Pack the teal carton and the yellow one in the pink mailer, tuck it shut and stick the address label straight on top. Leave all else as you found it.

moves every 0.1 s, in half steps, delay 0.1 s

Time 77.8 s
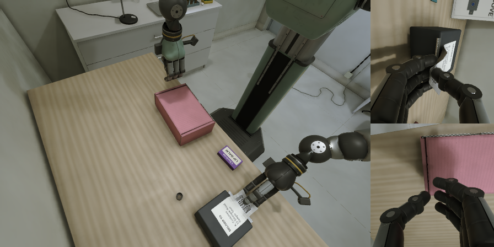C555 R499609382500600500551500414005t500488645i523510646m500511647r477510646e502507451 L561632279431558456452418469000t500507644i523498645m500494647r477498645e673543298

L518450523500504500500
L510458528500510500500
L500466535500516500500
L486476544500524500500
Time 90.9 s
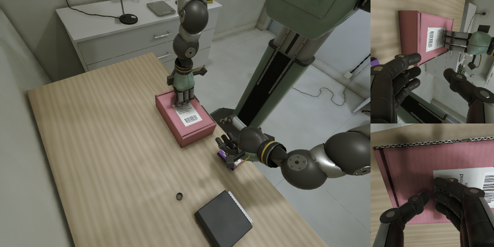C555 R509630370500600500548500412005t500488645i523511647m500510646r477510646e506521435 L545609321460557572472418550039t500529645i523473647m500473646r477472646e640527296

R500500504 L557464472m500496500e550492495
R500488504 L538476482e529496499
R507480488r500501501 L519486491e508498501
R524480460 L509494499
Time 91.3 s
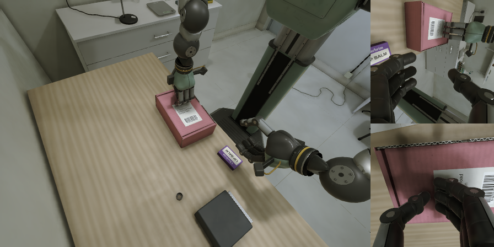C555 R509628370499600500548500412005t500488645i523511647m500510646r477510646e505520435 L555602315460557572472418550049t500534645i523467647m500467646r477468646e652524295

R530494454
R521510472
R509518489r500499500
R502518501
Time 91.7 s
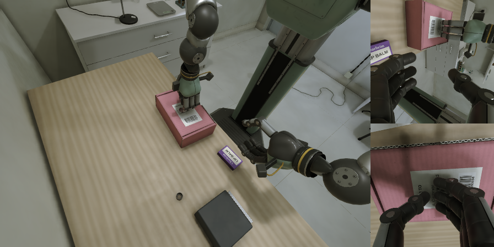C555 R514628362500600500548501412005t500488645i523511647m500510646r477511647e510521428 L556602315461557572472418550050t500534645i523467647m500467646r477468646e653524295

R498510504
R498508506
R498500506
R498488506
